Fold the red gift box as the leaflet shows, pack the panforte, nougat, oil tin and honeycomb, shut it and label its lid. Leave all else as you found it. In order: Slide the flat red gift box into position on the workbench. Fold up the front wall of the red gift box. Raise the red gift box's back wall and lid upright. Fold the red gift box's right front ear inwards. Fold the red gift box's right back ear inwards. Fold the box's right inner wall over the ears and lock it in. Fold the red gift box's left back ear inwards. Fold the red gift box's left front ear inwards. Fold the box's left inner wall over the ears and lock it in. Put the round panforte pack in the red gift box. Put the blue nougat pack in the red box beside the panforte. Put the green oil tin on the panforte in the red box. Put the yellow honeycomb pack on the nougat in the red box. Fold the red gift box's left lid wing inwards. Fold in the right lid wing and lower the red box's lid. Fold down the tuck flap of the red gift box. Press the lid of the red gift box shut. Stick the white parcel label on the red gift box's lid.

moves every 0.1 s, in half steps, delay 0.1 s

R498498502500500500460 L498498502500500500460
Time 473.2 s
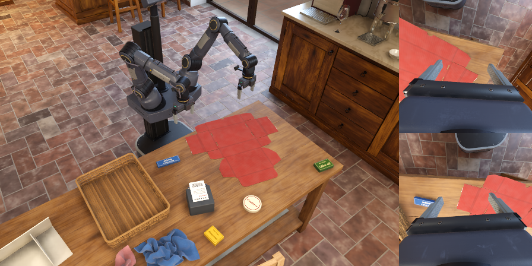C545 R469802583500600500573500568110e402713610 L562803640500600500573500568110e519718699

R517504475500510500460 L501500472498502498460
R545510435500526500460 L506500426493508495460
R557530415500534500500 L508502394491512494460
R551550424498530500460 L507502389491512494460
R534544449498522498460 L504500391489512492460
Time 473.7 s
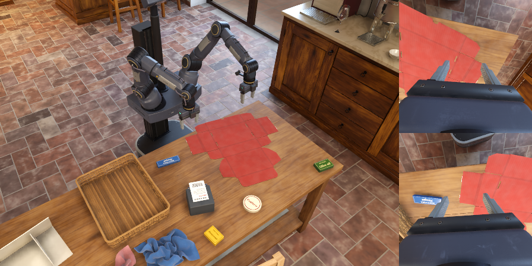C545 R478807570499600500584500554076e412716604 L564804623503600496577501563070e521722691

R512520478498510498460 L506500391489512492460
R500500498498502500460 L506500393489512492460
R500498502498500500460 L505504395489512492465
L507510400489512492500
L507516408491510494500
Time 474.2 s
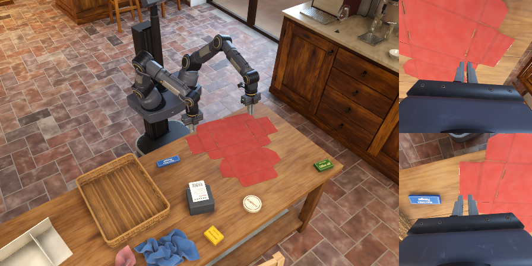C545 R481811565500600500588500547011e419719600 L566805596508599487583500555006e524733672

L505520407491508494500
L505524409491508494500
L504518436493508495500
L501508474
hold
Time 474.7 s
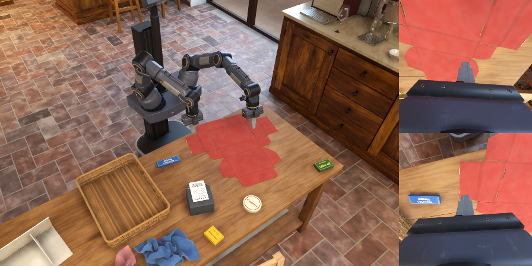C545 R482811565500600499588500547000e419719600 L567810572512597479588500547000e524749654

hold
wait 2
R498498502
R497496504
L499496504
hold
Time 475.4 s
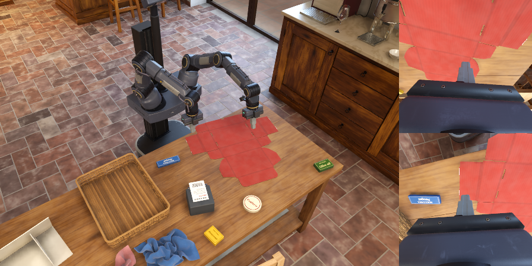C545 R481811565500600499588500547000e418719600 L567810572512597479588500547000e524750654

hold
hold
B501504498
B503516492
B506531485
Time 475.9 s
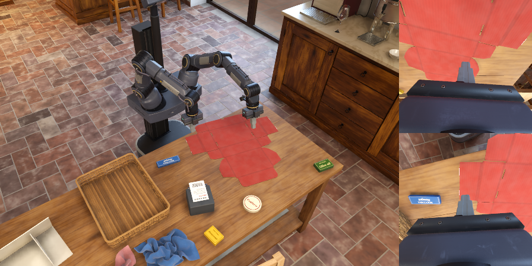C545 R481811565500600500588500547000e419719600 L567810572512597479588499547000e525749654

R505498505 B509544478
B511551475
B511555472
B511554472
B510548476
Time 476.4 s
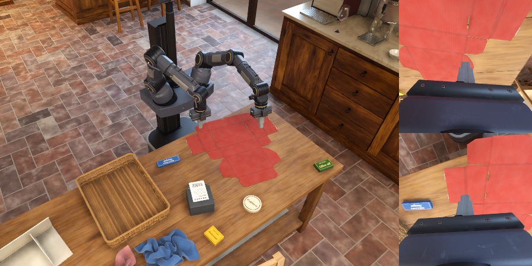C545 R493811575500600500592500539000e432719613 L580810573510597478592500539000e542749659

B508536482
B504522489
L494498499
hold
hold
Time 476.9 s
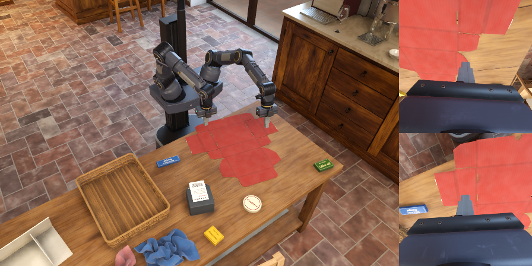C545 R500811579500600499594500535000e442719622 L586810574509597477594500535000e555749661

hold
hold
hold
hold
R500536502 L500536502
